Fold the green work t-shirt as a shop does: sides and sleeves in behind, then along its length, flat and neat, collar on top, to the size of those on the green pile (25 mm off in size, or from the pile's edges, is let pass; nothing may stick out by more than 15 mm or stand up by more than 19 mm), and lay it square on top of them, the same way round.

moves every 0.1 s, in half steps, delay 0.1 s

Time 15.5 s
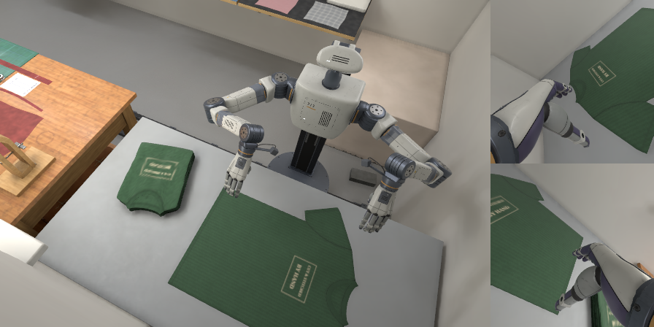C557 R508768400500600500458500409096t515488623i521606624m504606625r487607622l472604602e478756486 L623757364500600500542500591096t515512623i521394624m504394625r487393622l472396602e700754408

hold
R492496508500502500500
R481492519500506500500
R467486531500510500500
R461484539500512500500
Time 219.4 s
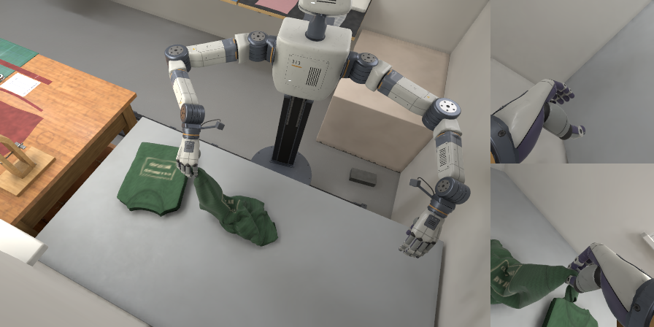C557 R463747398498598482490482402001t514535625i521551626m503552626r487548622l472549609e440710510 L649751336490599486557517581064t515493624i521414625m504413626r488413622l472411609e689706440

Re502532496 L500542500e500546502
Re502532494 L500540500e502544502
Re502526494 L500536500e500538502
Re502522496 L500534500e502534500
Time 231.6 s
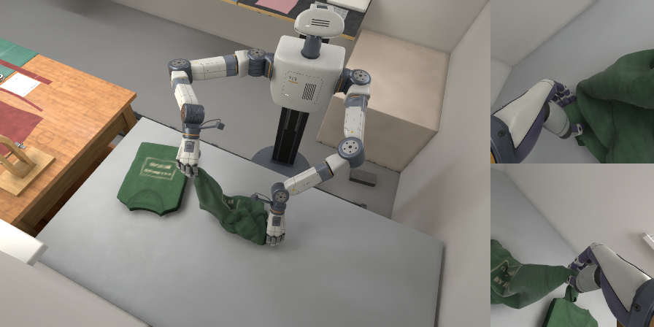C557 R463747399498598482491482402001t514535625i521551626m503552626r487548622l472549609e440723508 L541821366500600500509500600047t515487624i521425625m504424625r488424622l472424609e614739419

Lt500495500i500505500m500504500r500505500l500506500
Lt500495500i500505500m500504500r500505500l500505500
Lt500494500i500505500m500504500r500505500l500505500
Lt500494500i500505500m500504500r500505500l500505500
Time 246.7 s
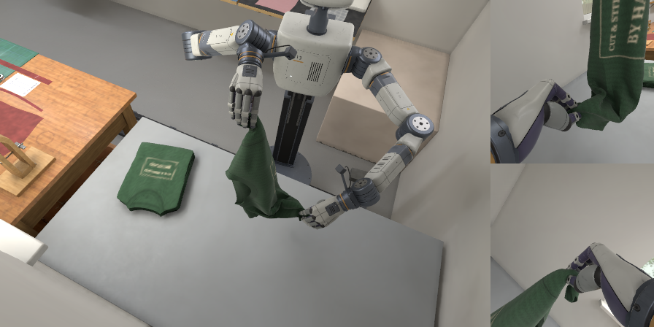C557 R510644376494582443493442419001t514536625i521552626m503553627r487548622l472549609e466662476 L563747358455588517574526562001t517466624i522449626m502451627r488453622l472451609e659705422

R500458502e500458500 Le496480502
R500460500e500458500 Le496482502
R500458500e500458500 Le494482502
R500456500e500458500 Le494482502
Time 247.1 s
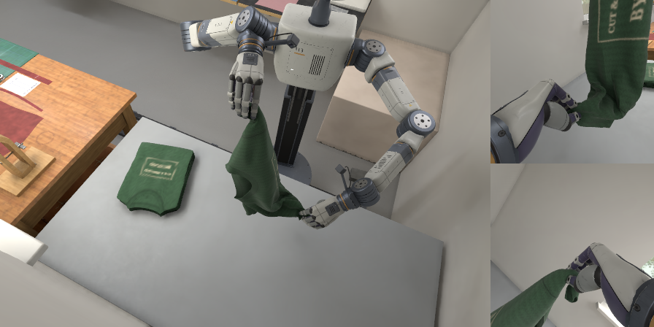C557 R510636376494582443493442419001t514536625i521552626m503553627r487548622l472549609e466654476 L563747358455588517574526562001t517466624i522449626m502451627r488453622l472451609e658701422

R500456500e500458500 Le494482502
R500458500e500458500 Le494482502
R500460500e500460500 Le492482504
R500462502e498462500 Le492482504
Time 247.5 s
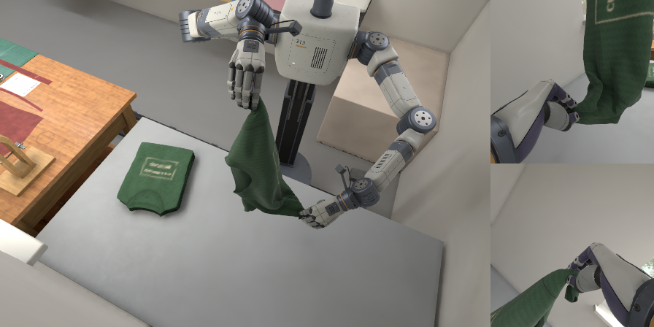C557 R510627376495582443493442419001t514536625i521552626m503553627r487548622l472549609e466645476 L563747358455587517574526562001t517466624i522449626m502451627r488453622l472451609e657697423

R500464502e496462500 Le492482504
R500468500e496462500 L500498500e490482504
R500472500e498466500 Le492486504
R500474500e498472500 Le494488504
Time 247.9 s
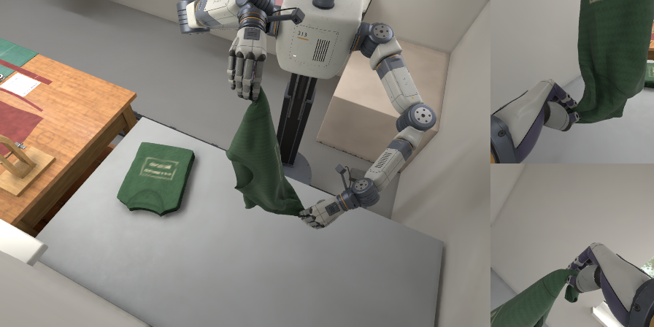C557 R510620376494582443493442419001t514536625i521552626m503553627r487548622l472549609e466638476 L563747358455588517574526562001t517466624i522449626m502451627r488453622l472451609e655694424

R500476500e500478500 Le494490502
R500480500e500480500 Le496490502
R500486502e500486500
R500488502e500488500
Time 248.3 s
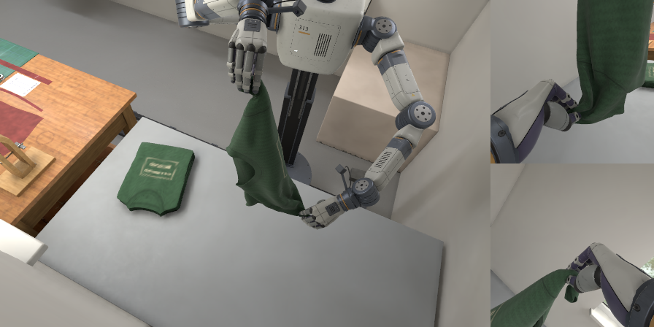C557 R510616376494582443493442419001t514536625i521552626m503553627r487548622l472549609e466634476 L563747358455588517574526562001t517466624i522449626m502451627r488453622l472451609e654692424

R500492500
R500496500
hold
hold
hold
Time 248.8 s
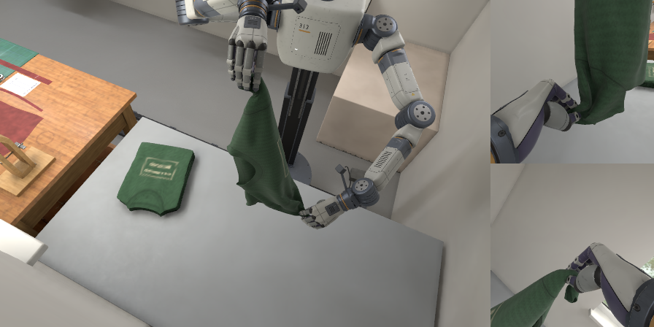C557 R510615376494582443493442419001t514536625i521552626m503553627r487548622l472549609e466633476 L563747358455588517574526562001t517466624i522449626m502451627r488453622l472451609e653692424

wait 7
L500500502t503462482i496522489m502510493r499497500l499498501
L500504502t500486496i499499500m501490500r498483503l496485503
L500508500t498521502i500470502m501467501r498466502l497467502
L498508500t498536500i500460499m500457500r499459500l501459497
L498508500t498541499i499462497m502470498r501474498
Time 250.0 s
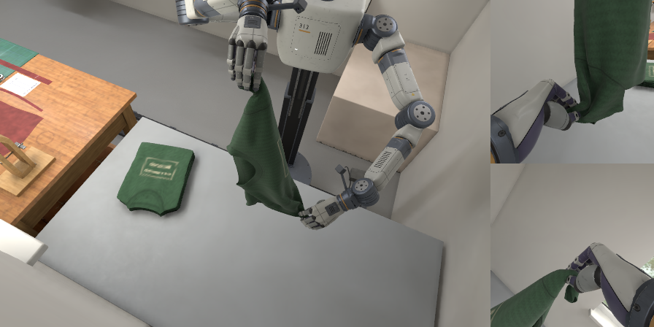C557 R510615376494582443493442419001t514536625i521552626m503553627r487548622l472549609e466633476 L563748358455588517574526562023t516471625i522434628m502431628r485429625l468428613e653693424

L498510502t499522498i499480497m502483497r503488498
L498510502t500506499r502493498l502494498
L498510502t502500500m501497500
L498510502t500499500
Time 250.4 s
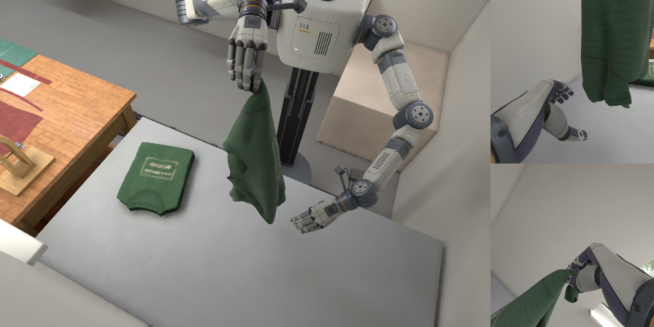C557 R510615376494582443493442419001t514536625i521552626m503553627r487548622l472549609e466633476 L562750358455588517574526562081t515501624i521405625m504406625r488408622l472406607e652694424

L498510502
L498508500
L500508500
L500508500
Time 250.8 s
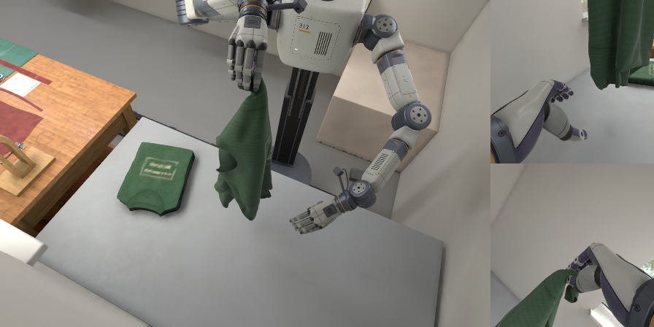C557 R510615376494582443493442419001t514536625i521552626m503553627r487548622l472549609e466633476 L562752359455588517574526562080t515501624i521405625m504406625r488405622l473404607e651695425

L500508500
L504510500502500502500
L512516500502502504500
L518524497504502504500
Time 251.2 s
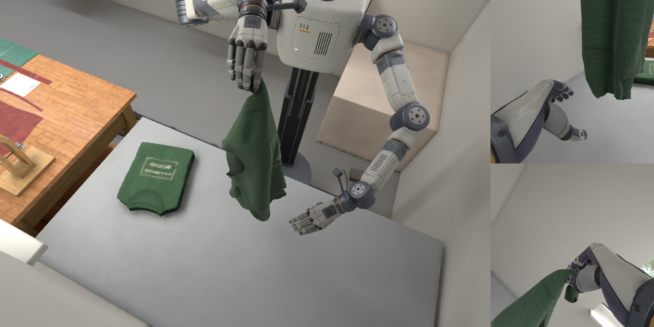C557 R510615376494582443493442419001t514536625i521552626m503553627r487548622l472549609e466633476 L562754359454587518574526562080t515501624i521405625m504406625r488405622l473404607e651697425

L520526493506502506500
L520530493508502506500
L522532493508502506500
L522534493506502506500
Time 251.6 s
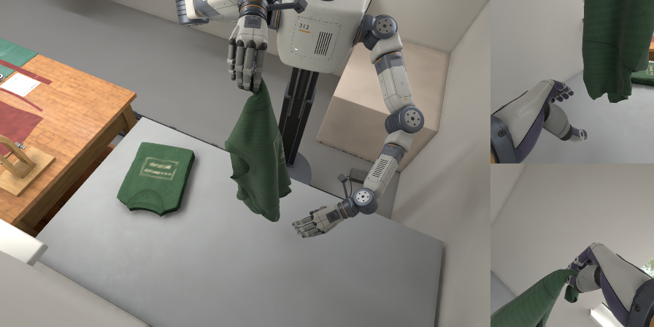C557 R510615376494582443493442419001t514536625i521552626m503553627r487548622l472549609e466633476 L566760357451584523574526562080t515501624i521405625m504406625r488405622l473404607e647702427

L522532493506502506500
L522532495506502506500
L522528493506502506500
L518524493506502504500
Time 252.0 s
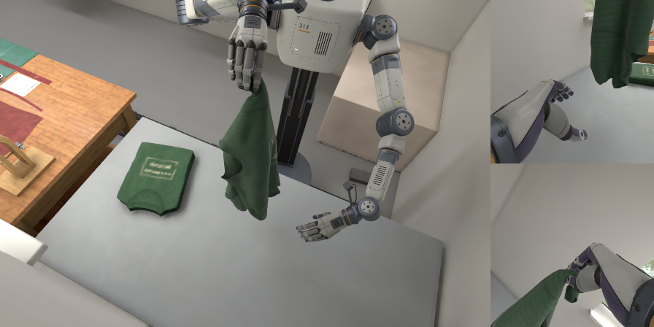C557 R510615376494582443493442419001t514536625i521552626m503553627r487548622l472549609e466633476 L571766356448581527574527562080t515501624i521405625m504406625r488405622l473404607e639705427

L512520498504502502500
L506512500
L504504502502500500500
hold
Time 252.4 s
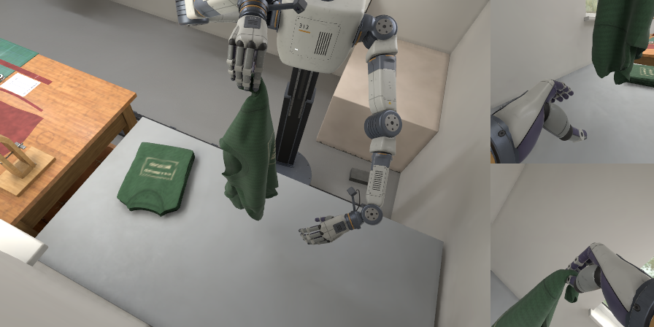C557 R510615376494582443493442419001t514536625i521552626m503553627r487548622l472549609e466633476 L573770356447579530574526562080t515501624i521405625m504406625r488405622l473404607e631705426

L502500500500500500500
hold
hold
hold
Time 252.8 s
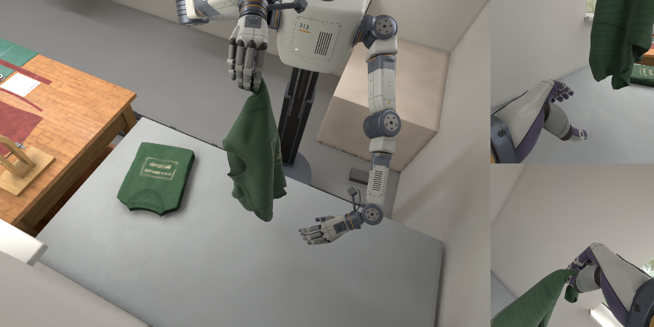C557 R510615376494582443493442419001t514536625i521552626m503553627r487548622l472549609e466633476 L573770356447579530574526562080t515501624i521405625m504406625r488405622l473404607e631705426

hold
hold
hold
hold
